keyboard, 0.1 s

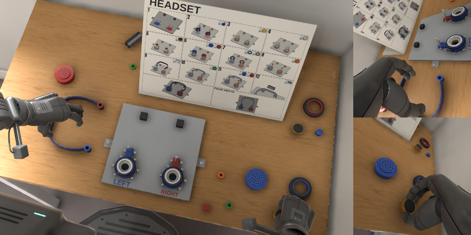R 276 1050 136, 0 100 0, 45 0 89, 26, tips 15 27 125, 24 67 126, 6 68 125, -10 40 62, -21 40 56. L -279 981 349, 0 100 0, -88 0 -47, 61, tips 15 -9 125, 24 -85 126, 6 -84 126, -10 -40 66, -21 -39 60. Base. Camera 1083, 1 93 36, 100 -1 0

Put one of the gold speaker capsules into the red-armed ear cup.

R> a9 r17 w4 q2 x15 ring 0 0 -2 little 0 0 -2
